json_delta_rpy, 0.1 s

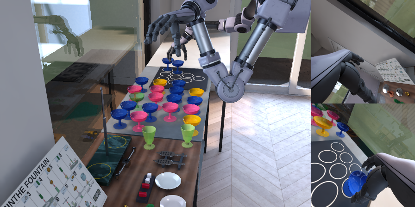R 487 -557 99, 0 0 -100, 94 34 0, 83, tips 15 -2 124, 25 96 125, 5 96 125, -11 40 66, -27 38 59. L 387 465 476, 10 57 -81, -68 -56 -48, 96, tips 15 12 123, 26 -105 124, 5 -106 125, -16 -106 122, -40 -102 103. Base. Camera 209 1433 762, 19 -88 -44, -98 -20 -1

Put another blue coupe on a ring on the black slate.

{"right": {"position": {"x": 9.4, "y": 18.2, "z": 1.8}, "rotation": {"roll": -0.1, "pitch": 0.0, "yaw": 0.7}, "grip": 0.93}}
